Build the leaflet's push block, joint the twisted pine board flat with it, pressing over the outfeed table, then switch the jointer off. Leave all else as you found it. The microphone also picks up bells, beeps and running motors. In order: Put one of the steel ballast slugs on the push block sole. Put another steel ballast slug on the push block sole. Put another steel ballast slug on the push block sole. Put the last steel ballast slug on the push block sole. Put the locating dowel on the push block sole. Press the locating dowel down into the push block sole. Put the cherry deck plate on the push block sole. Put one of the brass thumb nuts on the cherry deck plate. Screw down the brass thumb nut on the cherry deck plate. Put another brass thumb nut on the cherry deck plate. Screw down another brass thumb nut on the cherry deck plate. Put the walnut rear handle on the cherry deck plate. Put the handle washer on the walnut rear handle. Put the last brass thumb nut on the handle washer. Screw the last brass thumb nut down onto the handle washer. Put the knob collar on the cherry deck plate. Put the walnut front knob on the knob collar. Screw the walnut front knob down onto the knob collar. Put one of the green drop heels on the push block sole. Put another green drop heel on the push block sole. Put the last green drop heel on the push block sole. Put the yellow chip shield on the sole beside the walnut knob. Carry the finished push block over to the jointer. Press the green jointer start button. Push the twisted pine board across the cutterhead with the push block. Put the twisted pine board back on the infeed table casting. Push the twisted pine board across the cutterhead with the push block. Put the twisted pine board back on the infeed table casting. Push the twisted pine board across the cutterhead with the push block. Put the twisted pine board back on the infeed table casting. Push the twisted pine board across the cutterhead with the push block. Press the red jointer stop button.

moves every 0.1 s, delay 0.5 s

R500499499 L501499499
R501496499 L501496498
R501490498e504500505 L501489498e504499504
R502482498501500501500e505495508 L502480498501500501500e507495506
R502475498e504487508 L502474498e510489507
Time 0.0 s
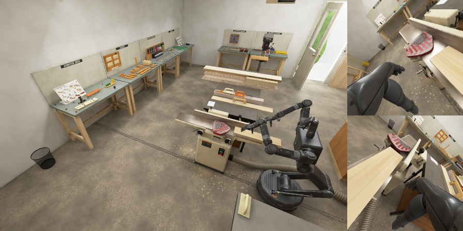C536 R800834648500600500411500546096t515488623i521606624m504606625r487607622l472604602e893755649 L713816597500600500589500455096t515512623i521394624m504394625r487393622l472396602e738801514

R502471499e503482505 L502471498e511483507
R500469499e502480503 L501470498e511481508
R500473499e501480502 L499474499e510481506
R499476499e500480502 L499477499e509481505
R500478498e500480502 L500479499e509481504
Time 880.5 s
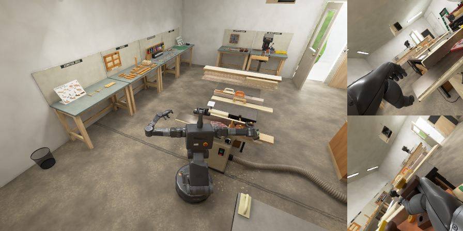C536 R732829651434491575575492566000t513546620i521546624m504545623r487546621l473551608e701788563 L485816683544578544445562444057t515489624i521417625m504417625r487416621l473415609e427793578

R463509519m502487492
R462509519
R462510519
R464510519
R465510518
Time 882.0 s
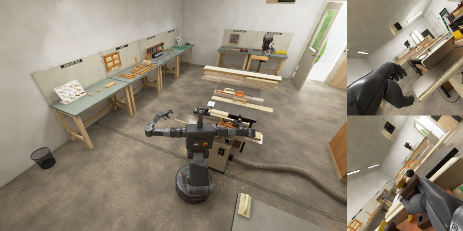C536 R702829667433492574575492566000t513546620i521546624m504545624r487546621l473551608e701787562 L485816683544578544445562444057t515489624i521417625m504417625r487416621l473415609e426793578

hold
hold
hold
R488510506
R485510508
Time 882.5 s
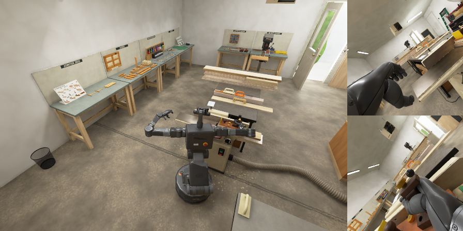C536 R701829667433492574575492566000t513546620i521546624m504545624r487546621l473551608e701787562 L485816683544578544445562444057t515489624i521417625m504417625r487416621l473415609e426793578

R479510510
R473510514
R469510516
R467510517
R467510516
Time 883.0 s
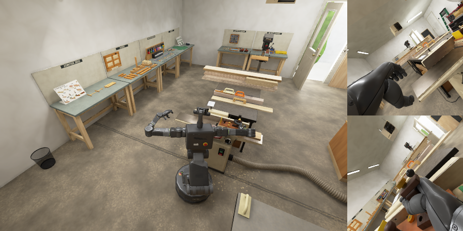C536 R701829667433492574575492566000t513546620i521546624m504545624r487546621l473551608e701787562 L485816683544578544445562444057t515489624i521417625m504417625r487416621l473415609e426793578

R467510516
R467510516
R467510517
R466510517
R466510517
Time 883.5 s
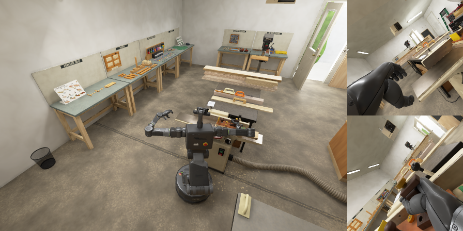C536 R692829672433491574574492566000t513546620i521546624m504545624r487546621l473551608e701788563 L485816683544578544445562444057t515489624i521417625m504417625r487416621l473415609e426793578

R466510517
R466510517
R466510516
R466510517
R467510517
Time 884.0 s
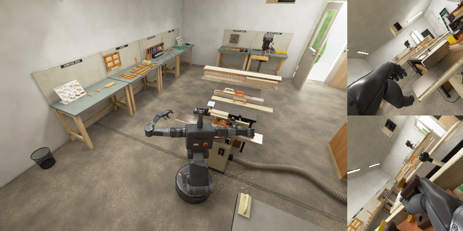C536 R682829677433492574574492566000t513546620i521546624m504545624r487546621l473551608e702790567 L485816683544578544445562444057t515489624i521417625m504417625r487416621l473415609e426793578

R467510516
R467510516
R467510516
R467510517
R466510517
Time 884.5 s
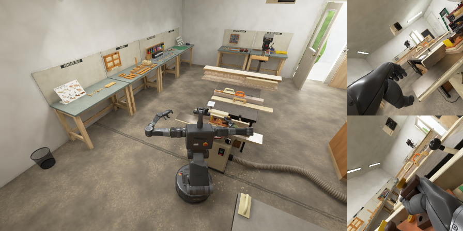C536 R670829683433491574574492566000t513546620i521546624m504545624r487546621l473551608e702793574 L485816683544578544445562444057t515489624i521417625m504417625r487416621l473415609e426793578

R467510517
R467510516
R469510516
R468510516
R467511516
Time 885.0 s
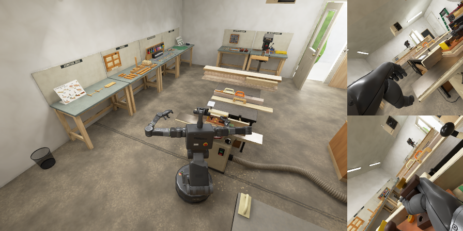C536 R659829689433491574574492566000t513546620i521546624m504545624r487546621l473551608e701796581 L486816683544578544445562444057t515489624i521417625m504417625r487416621l473415609e426793578

R467510517
R467510517
R467511516
R468510516
R468511517
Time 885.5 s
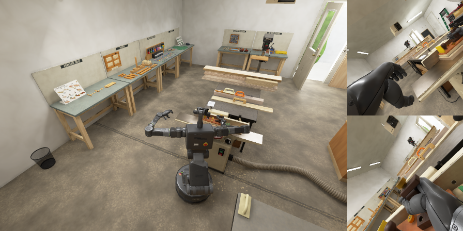C536 R648829695433491574574492566000t513546620i521546624m504545624r487546621l473551608e700800590 L486816683544578544445562444057t515489624i521417625m504417625r487416621l473415609e426793578

R467510517
R468511517
R468511517
R469511516
R468511516
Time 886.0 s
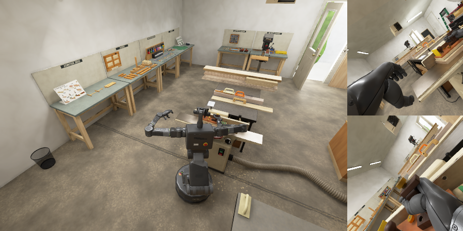C536 R636829701433491574574492566000t513546620i521546624m504545624r487546621l473551608e697804600 L486816683544578544445562444057t515489624i521417625m504417625r487416621l473415609e426793578

R467511517
R467511517
R468511516
R469511516
R470511516
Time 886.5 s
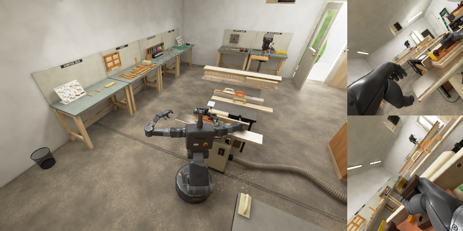C536 R625829706433491574575492566000t513546620i521546624m504545624r487546621l473551608e692808610 L485816683544578544445562444057t515489624i521417625m504417625r487416621l473415609e426793578

R469511516
R468511517
R468511517
R468511516
R469511516
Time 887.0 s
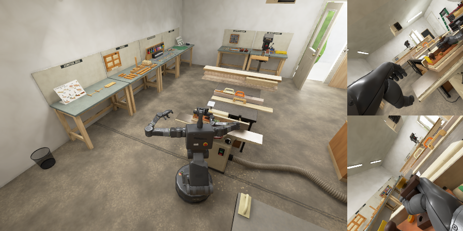C536 R614829712433491574575492566000t513546620i521546624m504545624r487546621l473551608e685811619 L485816683544578544445562444057t515489624i521417625m504417625r487416621l473415609e426793578

R469512516
R468512516
R468512517
R468512517
R469512516
